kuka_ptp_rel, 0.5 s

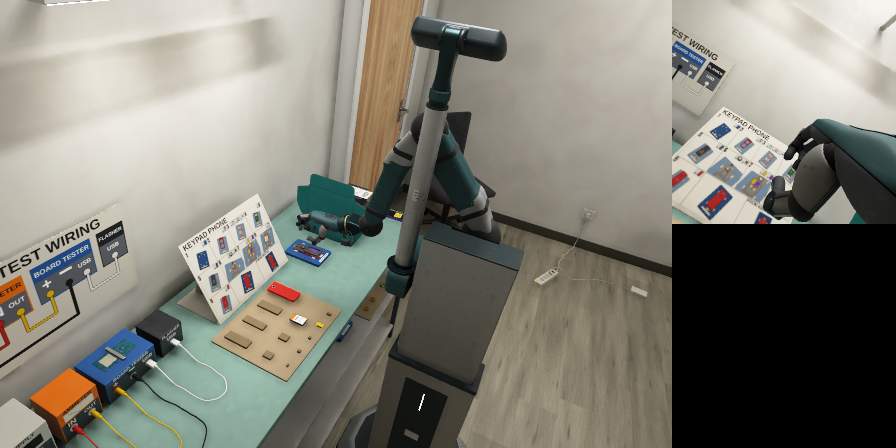R joints -96 30 137 -60 12, -22 527 292, -19 57 -80, 8 82 57, 16, tips 17 25 107, 17 69 108, 6 43 74. Torso joints 790. Base. Camera -1102 -65 1150, 77 34 -55, 46 -88 9

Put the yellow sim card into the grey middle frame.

PTP_REL {A1 0.14, A2 0.00, A3 0.02, A4 -0.02, A5 0.01}
GRIP(15.9)
SET_base({forward -84.6, left -0.2, turn_left 0.34})
